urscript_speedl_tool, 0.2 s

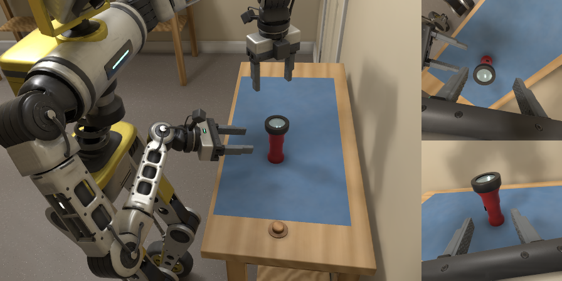R 31 642 735, 95 26 17, 17 0 -98, 62. L 104 510 793, 0 100 0, 92 0 39, 75. Base. Camera 725, -5 65 75, 100 8 0

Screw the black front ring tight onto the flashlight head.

halt
